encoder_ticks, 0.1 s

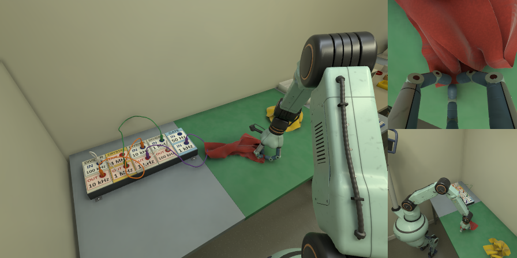R joints 65 44 100 22 40 38, 212 -442 4, 7 12 -99, -50 -85 -14, 12, tips 0 -11 133, 15 8 132, -13 7 133. Torso joints 273. Base. Camera 136 206 671, 43 -62 -66, -81 -58 1
2782,2551,3181,2300,2498,2478,12,0,-11,133,15,8,132,-13,7,133,273,0,0,2048

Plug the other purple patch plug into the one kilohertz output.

2785,2531,3182,2291,2518,2488,0,0,-2,126,1,0,122,3,-2,122,273,0,0,2048
